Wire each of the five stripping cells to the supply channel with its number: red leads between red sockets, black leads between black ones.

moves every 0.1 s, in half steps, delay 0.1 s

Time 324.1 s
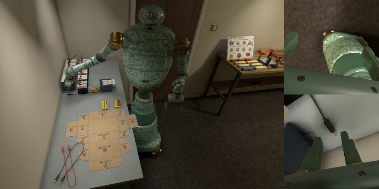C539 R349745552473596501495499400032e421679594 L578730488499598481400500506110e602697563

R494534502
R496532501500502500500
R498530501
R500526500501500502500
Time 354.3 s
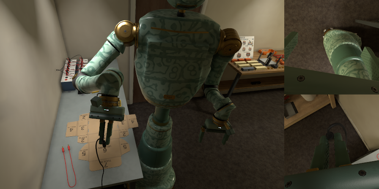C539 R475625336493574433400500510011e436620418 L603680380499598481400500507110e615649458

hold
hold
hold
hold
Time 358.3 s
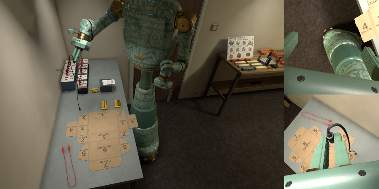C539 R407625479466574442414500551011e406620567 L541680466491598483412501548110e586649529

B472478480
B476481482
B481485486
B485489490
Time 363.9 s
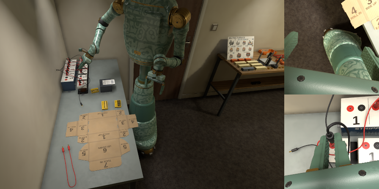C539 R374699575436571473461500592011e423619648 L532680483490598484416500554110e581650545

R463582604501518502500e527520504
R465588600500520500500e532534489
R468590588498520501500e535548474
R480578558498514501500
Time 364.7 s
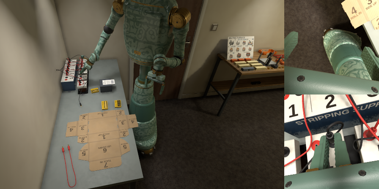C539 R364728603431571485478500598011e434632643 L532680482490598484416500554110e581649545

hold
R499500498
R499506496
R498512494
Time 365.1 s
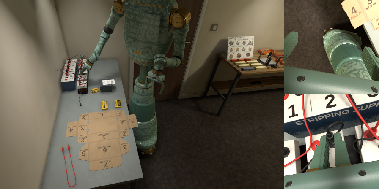C539 R364728603431571485478500598011e434632642 L532680483490598484416500554110e581649545

R499514496
R500512497
R500510500
R500508500
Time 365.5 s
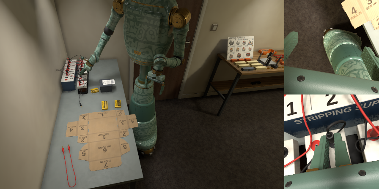C539 R363730602431571485478500598011e434634639 L532680482490598484416500554110e581649545

R500508500
hold
hold
R499514498500500500500
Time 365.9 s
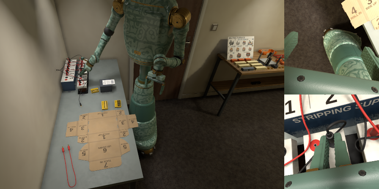C539 R364731602431571485478500598011e435635638 L532680483490598484416500554110e581649545

R499526498
R497530497
R499534498
hold
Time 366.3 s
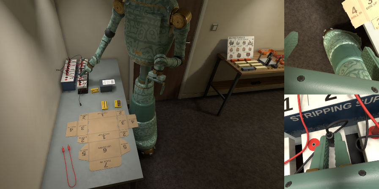C539 R364734602430569485478499598011e437638635 L533680483490598484416500554110e581649545

hold
R499514498
R499504498
R499500498
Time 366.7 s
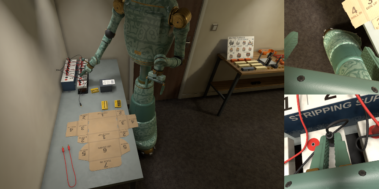C539 R364734602430569485479499598011e437638634 L532680483490598484416500554110e581649545

R500496497
hold
hold
R500498500500500500500
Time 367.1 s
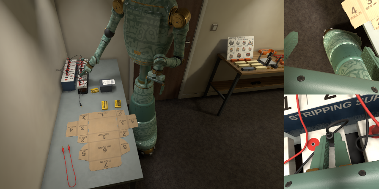C539 R363734602431571485479500598011e436637635 L532680483490598483416500554110e581650545

hold
hold
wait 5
R500500500500500500521
R500498500
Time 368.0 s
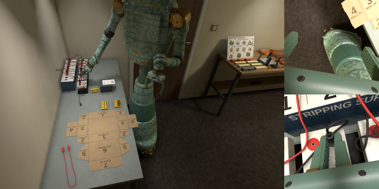C539 R364734602431571485479500598011e436637635 L532680483490598484416500554110e581649545

hold
R502498499
hold
R515488503
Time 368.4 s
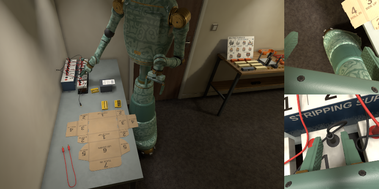C539 R363734602431571485479500598032e436637635 L532680482490598484416500554110e581649545

R539472510
R553442508499502498500
R557414500497506493500
R544394485492512483500e474422575
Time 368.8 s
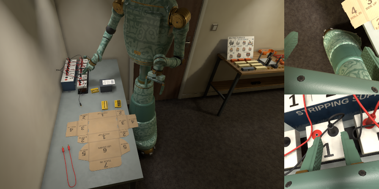C539 R371725603432571486480500598032e439633645 L532680483490598484416500554110e581649545

R522388467488518476500e448418553
R508406440486522467500e437440515
R507440410483528460500e440476477
R507468388479532455500e446510446
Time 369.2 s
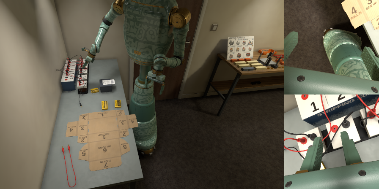C539 R377704591447584487498513599032e427617654 L532680483490598483416500554110e581649545

R508486383479534452500
R508492380478534451500
R510494379478534451500
R508492380477532452500
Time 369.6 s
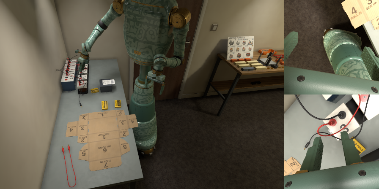C539 R378702570471595484525523594032e421623642 L532680482490598484416500554110e581649545

R510492382477532452500
R510488394477534452500
R512486413479534452500
R509484426479534452500
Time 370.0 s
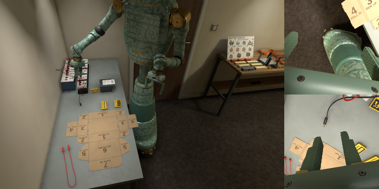C539 R380701547500596472555523580032e418630623 L532680482490598484416500554110e581649545

R509486431478532454500
R506484431478532454500
R506482428478534454500
R506484434481530461500
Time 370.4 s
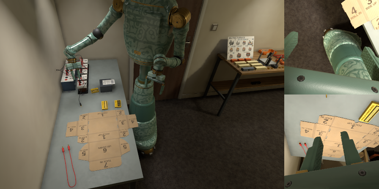C539 R382698532523586455578511561032e416632610 L532680483490598483416500554110e581649545

R504488451487520472500
R502492470492512483500
hold
R502498499
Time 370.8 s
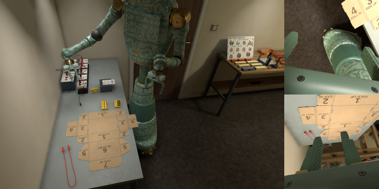C539 R382696522532577444587500549032e416632600 L532680482490598484416500554110e581649545

hold
hold
R500504500 L500502500
R500512500e498510501 L500510500e500512500
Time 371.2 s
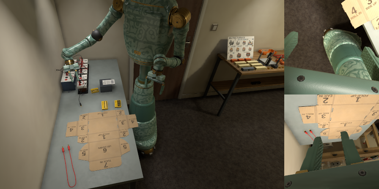C539 R382696523531577444587500549032e416632600 L532680482490598484416500554110e581649545

R500522500e497522503 L500522500e498524501
R501532502e495534504 L501534502e498536501
R498542501e496538501 L500542500e502540499
R500552500e497542497 L500552500e506542498
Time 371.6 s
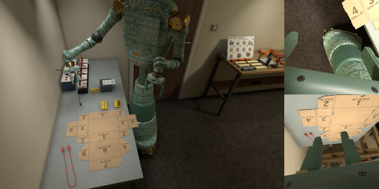C539 R382702523532577444587500549032e416636600 L532686483490598484416500554110e581654545

R500550500e497542497 L502550499e504542499
R500546500e499542498 L503546500e503542500
R498542501e498542501 L501542502e503542500
R501542502e498542501 L500544500e502542499
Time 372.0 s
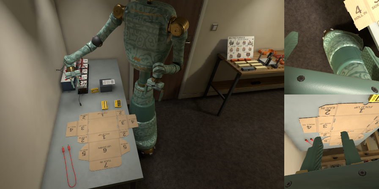C539 R382712523532577444587500549032e415645599 L532696482490598484416500554110e582663545

R501540502e498542504 L500540500e499542498
R500540500e497542503 L500540500e500542500
R500544500e498542501 L500542500e500544500
R500540500e497542503 L501542502e498542501
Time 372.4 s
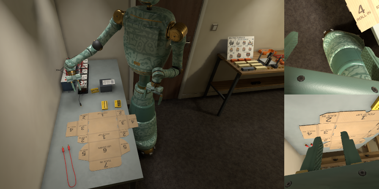C539 R382721523532577444587500549032e415654600 L532705482490598484416500554110e582671544

R501540502e497542503 L501540502e498542501
R501542502e497542503 L500542500e500542500
R500542500e498542501 L500542500e499542498
R500540500e497542503 L500540500e499542498
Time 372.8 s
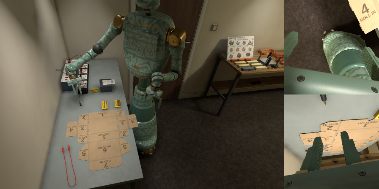C539 R382730523531577444587500549032e415663600 L532714483490598484416500554110e582680545

R500540500e497542503 L500540500e500542500
R500540500e495540504 L500540500e500542500
R500542500e494540502 L501542502e500542500
R500542500e495542504 L501542502e500542500
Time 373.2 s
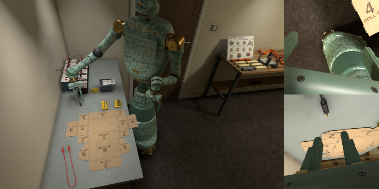C539 R382739523531577444587500549032e414671601 L532723482490598484416500554110e582689544

R500536500e495540507 L502536499e497542500
R500524500e492536512 L502526499e492542499
R500512500e493520511 L500514500e493526501
hold
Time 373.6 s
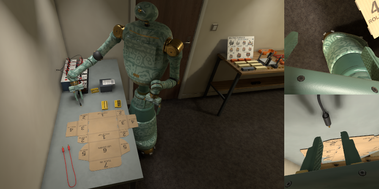C539 R382746523531577444587500549032e413680602 L532730482490598484416500554110e581698545

hold
hold
hold
hold
R502516496502500499490
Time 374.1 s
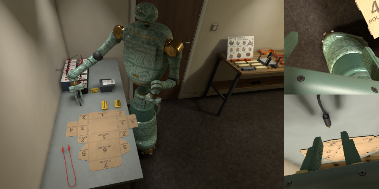C539 R382746523531577444587500549032e412680603 L532730482490598484416500554110e581699545

R502534490
R501542489
R501540492
R500530497
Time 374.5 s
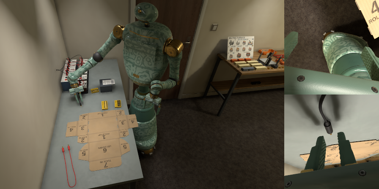C539 R382751521532577444587499549022e413681597 L532730482490598484416500554110e581699545

R500520500
R501510502
hold
hold
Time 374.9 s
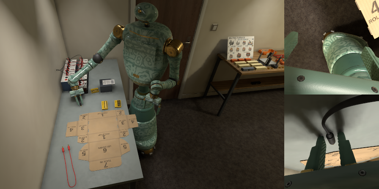C539 R383756521532577444587499549022e414682593 L532730482490598484416500554110e581699545

R500500500500500500478
hold
hold
hold
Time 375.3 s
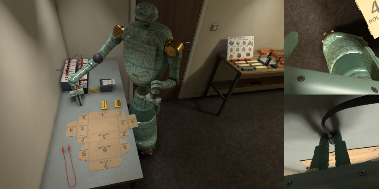C539 R382756521532577444587500549011e414682594 L532730482490598484416500554110e581699545

R501500502
hold
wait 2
R498468501
R499432506503498503500
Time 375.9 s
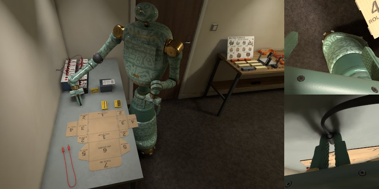C539 R383756521532577444587500549011e414682594 L532730482490598484416500554110e581699545

R496400524507492512500
R494382541511486520500
R493376555511482527500
R491378562512478531500
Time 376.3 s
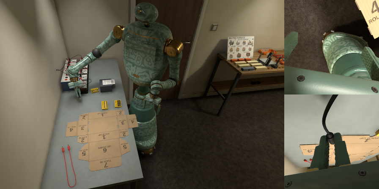C539 R381734526526583451583507555011e409677609 L532730482490598484416500554110e581699545

R489378563511478532500
R486376563511478532500e466408569
R483378565509480534500e472398567
R480382568509482534500
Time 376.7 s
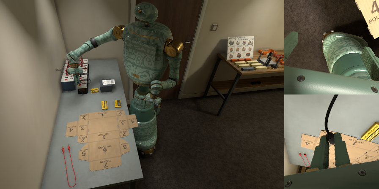C539 R379709539511591460571521567011e401659626 L532730482490598484416500554110e581699545

R482406564510484531500e487386557
R484430557509486526500e505432547
R484444554507486525500e523496541
R478438564511486530500e536538541
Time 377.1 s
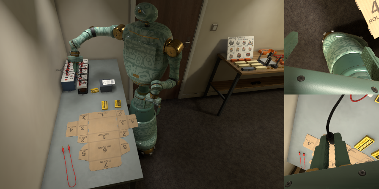C539 R375691552494594466557531576011e399639639 L532730482490598484416500554110e581699545

R468422585516484539500
R464410601519482546500
R463408607522480549500
R458424614523482548500
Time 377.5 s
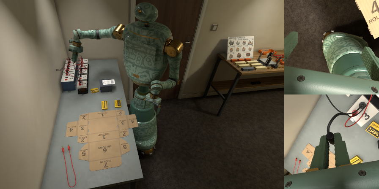C539 R369674570471592474537536586011e407647647 L532730482490598484416500554110e581699545

R453454623527484545500
R451480633528484544500
R450496638529484546500e591604498
R450518628531486542500e592612474
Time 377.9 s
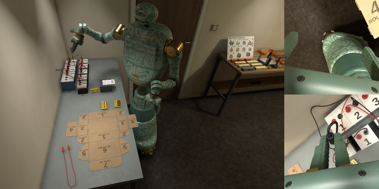C539 R360666595446582484514528595011e420659653 L532730482490598484416500554110e581699545

R449546606531488539500e591604460
R450578566529490533500
R452608523525492524500
R457614478520494515500
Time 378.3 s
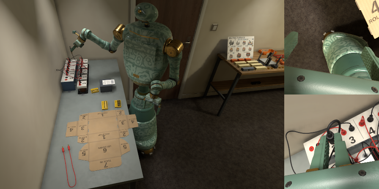C539 R349677614428569494501510600011e439680647 L532730483490598484416500554110e581699545

R460602437516496510500
R463586407512498506500
R465574390508498504500
R471578395
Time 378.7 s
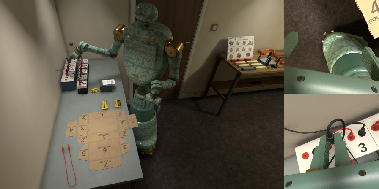C539 R341697600424565500499499600011e441688637 L532730482490598483416500554110e581699545

R481594410e486518444
R492596437e498512463
R499580467e506508482
R502552490
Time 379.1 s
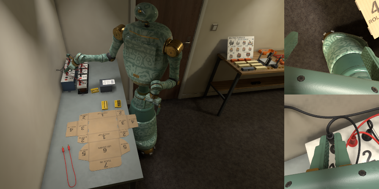C539 R337715584423564500498498600011e438692625 L532730482490598484416500554110e581699545

R502524499
R502506499
hold
hold
